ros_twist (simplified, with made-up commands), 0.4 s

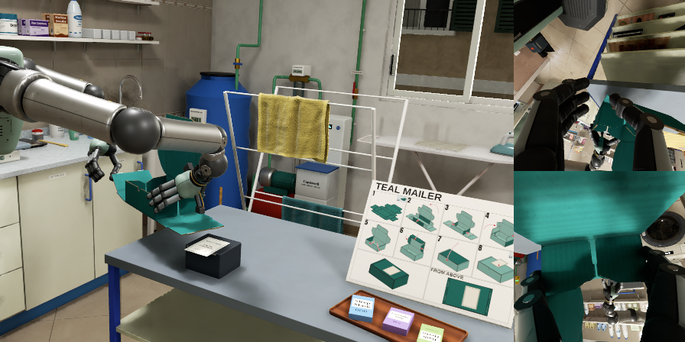R 516 -237 165, -4 76 -65, -100 -1 6, 126, tips 0 -89 137, 23 66 148, 0 76 145, -23 76 145. L 454 129 162, -19 -58 -79, 97 0 -24, 29, tips 0 24 145, 23 -23 147, 0 -23 147, -23 -23 146. Base. Camera -235 -1505 639, 62 74 -25, 77 -63 5

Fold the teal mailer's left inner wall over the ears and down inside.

right_twist: {linear: {x: 0.003, y: -0.002, z: -0.002}, angular: {x: 0.01, y: 0.00, z: 0.00}}
right_gripper: {position: 0.126}
right_thumb: {thumb_x: 0.000, thumb_y: -0.006, thumb_z: -0.003}
right_index: {index_x: 0.000, index_y: 0.006, index_z: 0.000}
right_middle: {middle_x: 0.000, middle_y: 0.005, middle_z: -0.001}
right_ring: {ring_x: 0.000, ring_y: 0.012, ring_z: -0.004}
left_twist: {linear: {x: 0.003, y: -0.002, z: -0.001}, angular: {x: 0.01, y: 0.00, z: 0.00}}
left_gripper: {position: 0.031}
left_thumb: {thumb_x: 0.000, thumb_y: 0.000, thumb_z: 0.000}
left_index: {index_x: 0.000, index_y: 0.000, index_z: 0.000}
left_middle: {middle_x: 0.000, middle_y: 0.000, middle_z: 0.000}
left_ring: {ring_x: 0.000, ring_y: 0.000, ring_z: 0.000}
cmd_vel: {linear: {x: -0.082, y: -0.259}, angular: {z: 0.259}}
